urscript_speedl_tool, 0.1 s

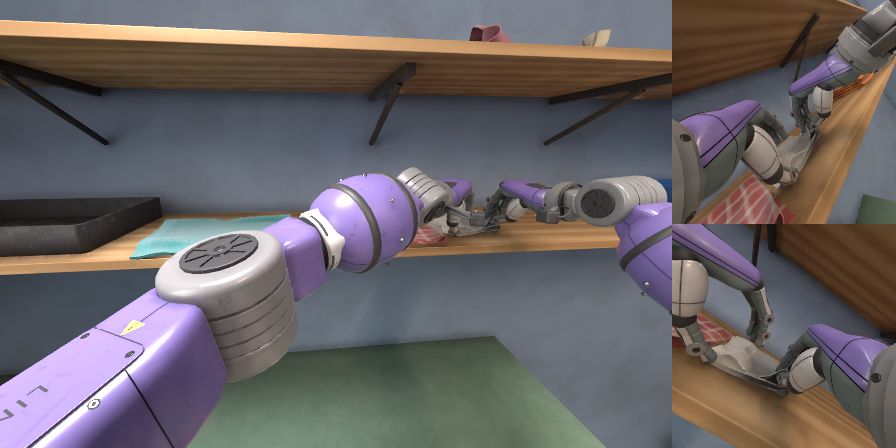R 345 151 569, -11 75 65, -13 -66 74, 0, tips 15 44 122, 21 56 125, 4 55 124, -12 54 121. L 265 146 547, 43 74 52, -47 67 -57, 49, tips 14 -15 124, 21 -78 125, 4 -78 125, -13 -79 122. Base. Head 0 16. Camera 681, 0 28 96, 100 0 0

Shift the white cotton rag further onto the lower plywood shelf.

speedl(in_tool([0.008, 0.001, 0.013, 0.00, 0.00, 0.00]), a=5) # right
rq_move(255) # right
set_thumb([0.000, 0.000, 0.000]) # right
set_index([0.000, 0.000, 0.000]) # right
set_middle([0.000, 0.000, 0.000]) # right
set_ring([0.000, 0.000, 0.000]) # right
speedl(in_tool([-0.021, 0.003, -0.003, 0.00, 0.00, 0.00]), a=5) # left
rq_move(114) # left
set_thumb([0.000, 0.000, 0.000]) # left
set_index([0.000, 0.000, 0.000]) # left
set_middle([0.000, 0.000, 0.000]) # left
set_ring([0.000, 0.000, 0.000]) # left
set_base([0.000, 0.000, 0.00])
set_head([0.00, 0.00])
